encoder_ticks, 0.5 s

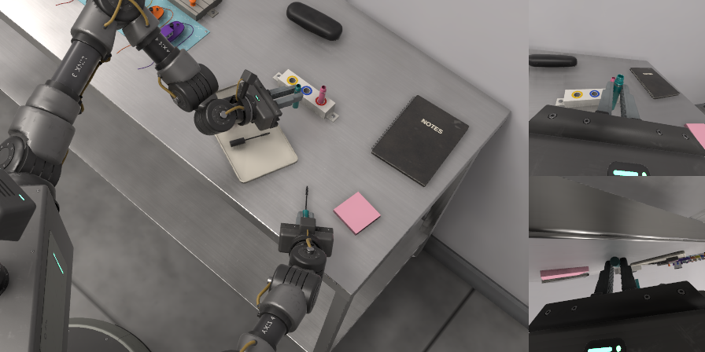R joints 87 -10 -105 55 -21 16 -94, 623 248 866, 13 81 -57, -99 16 0, 13. L joints -54 117 25 119 1 -70 -57, 613 512 969, 88 42 -21, 43 -90 0, 14. Torso joints 619. Camera 408 -462 2326, 8 49 -87, 100 -7 5
3043,1938,853,2671,1807,2231,979,13,1436,3383,2333,3407,2056,1255,1395,14,619

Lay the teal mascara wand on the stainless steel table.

3045,1940,854,2674,1806,2230,980,30,1436,3383,2331,3404,2059,1258,1394,0,619
